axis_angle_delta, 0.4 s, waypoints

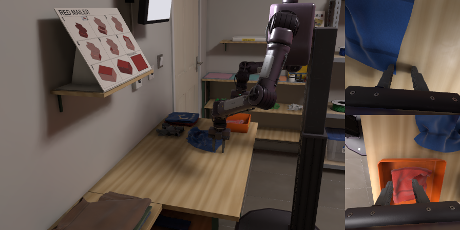R 295 -250 916, 9 1 -100, 99 9 9, 42. L 352 93 793, 4 -1 -100, -100 -3 -4, 38. Base. Camera 82 1639 1512, 31 -90 -32, -95 -31 -2

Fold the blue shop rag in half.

right position: 0.0 0.0 0.0; rotation: -0.99 0.15 -0.01 0.1
left position: -0.7 2.3 -0.3; rotation: 0.51 0.53 -0.67 1.1; gripper: 3.8
base: 0.0 0.0 0.0
